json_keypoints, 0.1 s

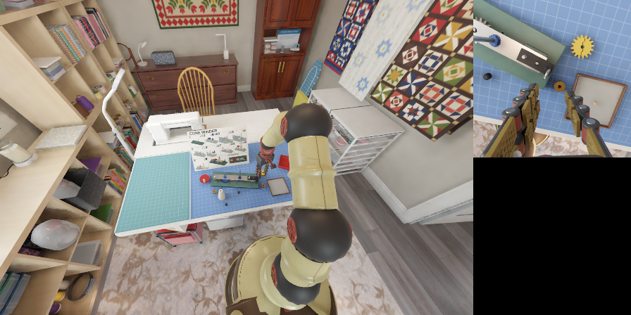R 552 -144 153, 0 0 -100, 19 -98 0, 38. Camera 51 168 988, 61 -18 -77, -28 -96 0
{"arm": {"points": [552.7, -143.5, 273.0, 546.9, -115.1, 152.9, 557.8, -172.3, 153.0]}}

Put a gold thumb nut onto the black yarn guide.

{"arm": {"points": [544.7, -153.4, 253.4, 526.3, -130.9, 133.4, 562.4, -176.6, 133.4]}}
